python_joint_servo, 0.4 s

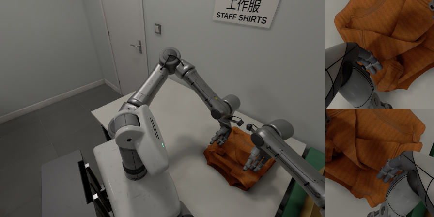R joints 81 54 -62 119 97 -96 79, 523 -119 127, -60 -3 -80, 80 4 -60, 71, tips 12 7 133, 25 95 135, 7 95 135, -12 95 132. L joints 116 49 -104 118 111 -63 85, 511 56 121, -60 -3 -80, -80 -5 60, 72, tips 12 -7 134, 25 -95 135, 6 -95 135, -11 -95 131. Torso joints 587. Base. Camera -4 -257 792, 40 67 -63, 85 -53 -2
right.servo_j([1.405, 0.947, -1.079, 2.080, 1.685, -1.674, 1.377])
right.gripper.move(0.071)
right.move_thumb(0.012, 0.007, 0.133)
right.move_index(0.025, 0.095, 0.135)
right.move_middle(0.007, 0.095, 0.135)
right.move_ring(-0.012, 0.095, 0.132)
left.servo_j([2.016, 0.852, -1.816, 2.060, 1.944, -1.106, 1.485])
left.gripper.move(0.072)
left.move_thumb(0.012, -0.007, 0.134)
left.move_index(0.025, -0.095, 0.135)
left.move_middle(0.006, -0.095, 0.135)
left.move_ring(-0.011, -0.095, 0.131)
torso.move(0.587)
base.move(0.000, 0.000, 0.000)

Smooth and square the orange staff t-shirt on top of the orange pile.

right.servo_j([1.410, 0.954, -1.073, 2.096, 1.697, -1.678, 1.388])
right.move_thumb(0.011, 0.007, 0.133)
left.servo_j([2.024, 0.859, -1.811, 2.075, 1.949, -1.110, 1.493])
left.move_thumb(0.011, -0.007, 0.134)
left.move_index(0.025, -0.096, 0.135)
left.move_middle(0.006, -0.096, 0.135)
left.move_ring(-0.011, -0.096, 0.131)
